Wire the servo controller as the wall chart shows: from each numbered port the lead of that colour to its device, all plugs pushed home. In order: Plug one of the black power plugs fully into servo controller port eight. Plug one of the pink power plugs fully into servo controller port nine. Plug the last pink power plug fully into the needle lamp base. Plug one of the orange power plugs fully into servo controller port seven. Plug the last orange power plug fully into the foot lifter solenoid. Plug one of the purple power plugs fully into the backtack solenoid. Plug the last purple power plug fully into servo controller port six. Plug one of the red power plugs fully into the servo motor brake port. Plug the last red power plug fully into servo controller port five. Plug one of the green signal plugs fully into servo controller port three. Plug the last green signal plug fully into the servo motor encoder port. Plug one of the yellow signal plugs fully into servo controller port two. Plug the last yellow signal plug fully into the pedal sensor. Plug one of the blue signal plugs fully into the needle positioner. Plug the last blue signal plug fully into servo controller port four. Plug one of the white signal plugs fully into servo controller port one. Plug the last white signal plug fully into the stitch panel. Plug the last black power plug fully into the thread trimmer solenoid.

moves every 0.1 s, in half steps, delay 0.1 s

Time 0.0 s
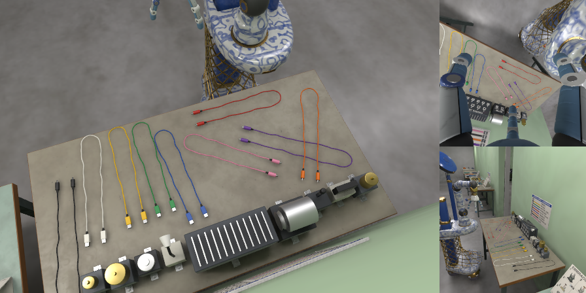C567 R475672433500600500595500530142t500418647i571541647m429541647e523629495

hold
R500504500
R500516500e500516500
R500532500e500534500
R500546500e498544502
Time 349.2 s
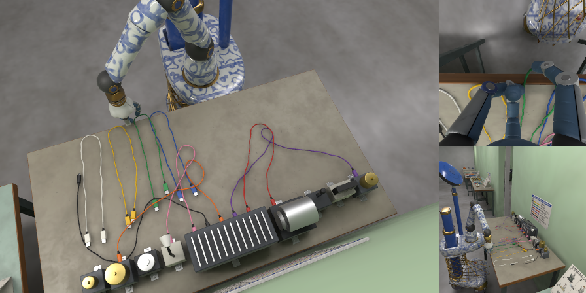C567 R418772392501600496598498482037t500514628i541520647m518490595e467658433

R490508529
R488508531
R488508529
R493504519
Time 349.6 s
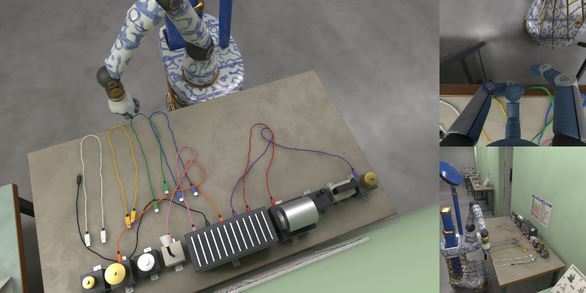C567 R416774398501600496598498483035t500514628i536521647m518490595e466657434

hold
hold
hold
R500484500t500477504i479488486m477513531
R500466500t500467504i484491486m468518533
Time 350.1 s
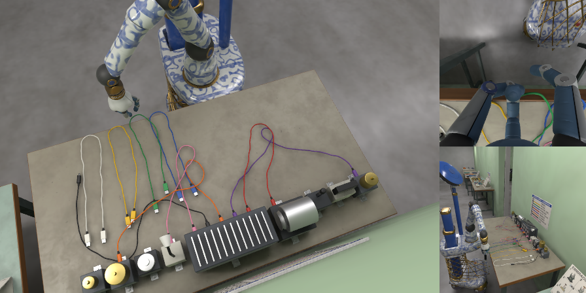C567 R415774400501600496598498483035t500514628i536521647m518490595e466657435

R500450500t500472503
R500444498t500483502m477513515
R509448485498500498500t500493500
R518458469494500498500
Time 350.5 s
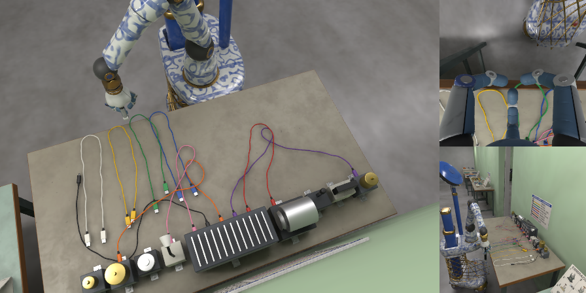C567 R415765400501600496598498483022t500480633i520511633m487507628e470655440

R532468445490500497500t500499499m497502501
R547474426485500493500
R552480416481500491500
R552486416481500491500
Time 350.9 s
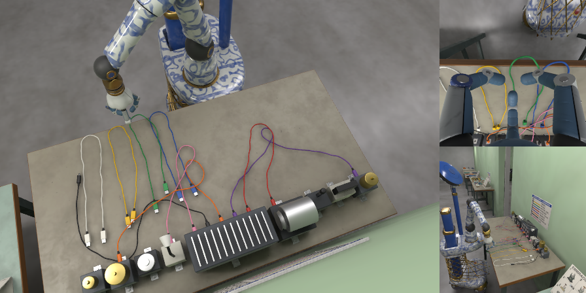C567 R422757389503599489598495483030t500477633i520511633m480511633e473654442

R554490414479500494500
R554494414479500494500
R556498414479500492500
R554500414479502492500
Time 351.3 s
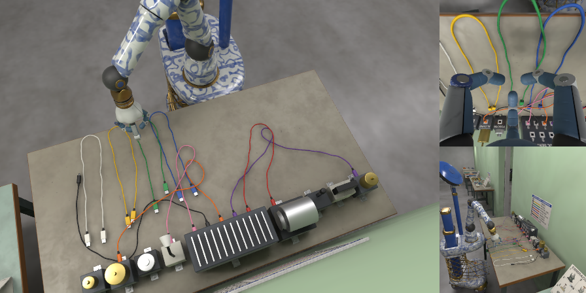C567 R433755370508597476598488484030t500477633i520512633m480512633e475655440

R554504414479502494500
R554506416479500494500
R554510414479500494500
R552514414479500494500
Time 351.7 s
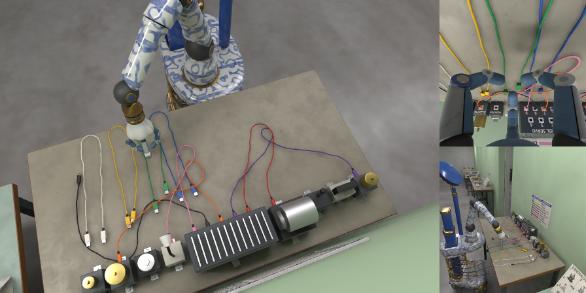C567 R445755352513592463597481486030t500477633i520512633m480512633e474656435

R550522416479500494500
R546528420481502493500
R534530441486502495500
R519526464
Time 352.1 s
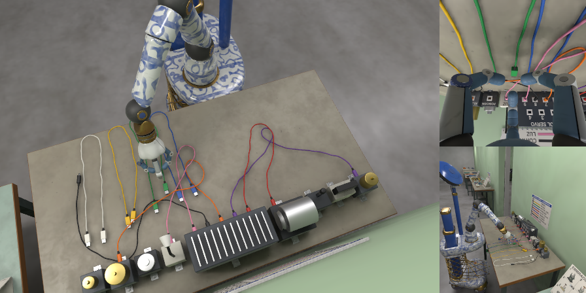C567 R455759336516586452596475488030t500477633i520512633m480512633e472659426

R505516484
hold
R500500500498500500500
hold
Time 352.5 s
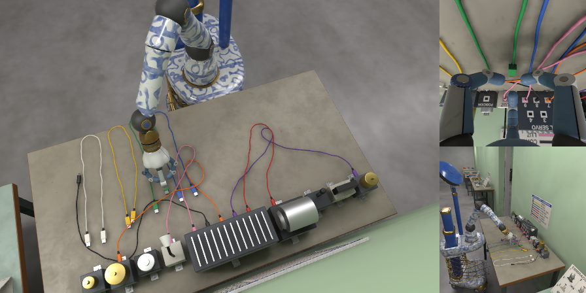C567 R459763329518584448596473489030t500477633i520512633m480512633e471661422

hold
Rm510494503
Rm511493503
Rm518489485
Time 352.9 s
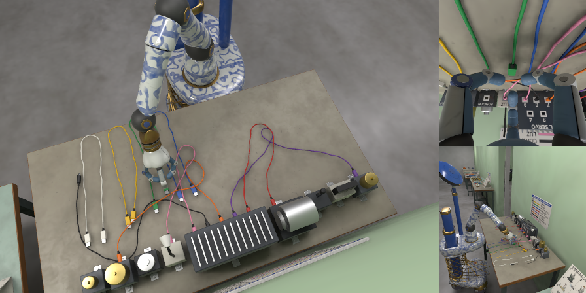C567 R459763329518584448596473489029t500477633i520512633m482511634e471661422

Rm519489483
Rm517490482
Rm514492480
Rm512493479
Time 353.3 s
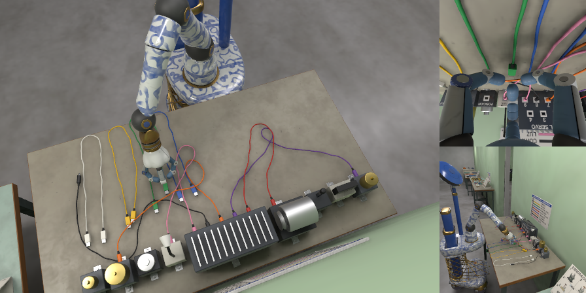C567 R459763329518584448596473489016t500477633i520512633m501499621e471661422

Rm510495481
hold
hold
Rm501499498
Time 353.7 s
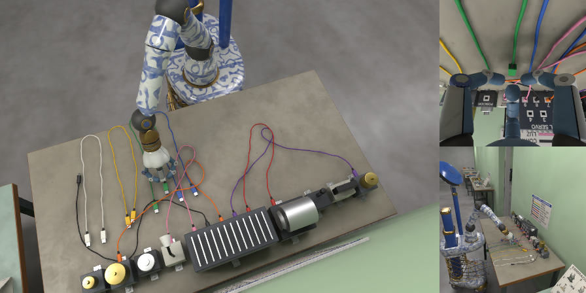C567 R459763329518584448596473489028t500477633i520512633m517491597e471661422

hold
R500502498
R501506488
R502514480500502500500
R502522480
